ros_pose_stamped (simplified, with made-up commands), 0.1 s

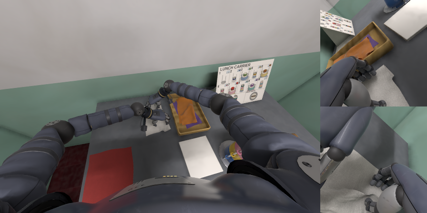R 572 -37 14, 0 0 -100, -3 100 0, 32, tips 15 28 123, 21 72 125, 4 78 124, -12 76 122, -27 77 109. L 431 -65 32, 0 -10 -100, -4 99 -10, 57, tips 15 -11 125, 21 -83 126, 4 -83 126, -13 -84 122, -27 -85 109. Base. Head -9 54. Camera 121 -11 666, 58 -9 -81, -15 -99 0
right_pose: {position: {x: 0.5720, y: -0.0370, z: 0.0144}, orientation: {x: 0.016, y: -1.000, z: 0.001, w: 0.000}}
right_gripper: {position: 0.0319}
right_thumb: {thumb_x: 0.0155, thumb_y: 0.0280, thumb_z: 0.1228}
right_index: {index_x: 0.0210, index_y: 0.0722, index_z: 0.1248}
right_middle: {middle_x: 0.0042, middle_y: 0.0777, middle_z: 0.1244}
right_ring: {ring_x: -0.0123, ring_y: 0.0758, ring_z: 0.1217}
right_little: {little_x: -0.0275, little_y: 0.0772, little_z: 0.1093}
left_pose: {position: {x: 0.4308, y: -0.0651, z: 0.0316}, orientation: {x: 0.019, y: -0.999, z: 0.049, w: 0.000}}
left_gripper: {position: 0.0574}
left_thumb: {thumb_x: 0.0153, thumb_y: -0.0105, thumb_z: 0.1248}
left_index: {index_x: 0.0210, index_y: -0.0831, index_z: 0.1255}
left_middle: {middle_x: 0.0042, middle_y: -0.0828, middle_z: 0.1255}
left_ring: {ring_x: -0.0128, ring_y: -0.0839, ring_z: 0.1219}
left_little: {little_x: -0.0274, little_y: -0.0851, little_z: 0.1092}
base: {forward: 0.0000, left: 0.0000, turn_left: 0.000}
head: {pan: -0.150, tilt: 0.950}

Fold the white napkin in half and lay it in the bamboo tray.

right_pose: {position: {x: 0.5717, y: -0.0353, z: 0.0129}, orientation: {x: 0.017, y: -1.000, z: -0.001, w: 0.001}}
right_gripper: {position: 0.0261}
right_thumb: {thumb_x: 0.0160, thumb_y: 0.0300, thumb_z: 0.1229}
right_index: {index_x: 0.0210, index_y: 0.0697, index_z: 0.1244}
right_middle: {middle_x: 0.0041, middle_y: 0.0751, middle_z: 0.1244}
right_ring: {ring_x: -0.0123, ring_y: 0.0702, ring_z: 0.1217}
right_little: {little_x: -0.0275, little_y: 0.0726, little_z: 0.1093}
left_pose: {position: {x: 0.4312, y: -0.0649, z: 0.0315}, orientation: {x: 0.019, y: -0.999, z: 0.049, w: 0.000}}
left_gripper: {position: 0.0577}
left_thumb: {thumb_x: 0.0154, thumb_y: -0.0102, thumb_z: 0.1248}
left_index: {index_x: 0.0210, index_y: -0.0835, index_z: 0.1255}
left_middle: {middle_x: 0.0041, middle_y: -0.0832, middle_z: 0.1255}
left_ring: {ring_x: -0.0128, ring_y: -0.0838, ring_z: 0.1219}
left_little: {little_x: -0.0273, little_y: -0.0855, little_z: 0.1094}
head: {pan: -0.150, tilt: 0.947}
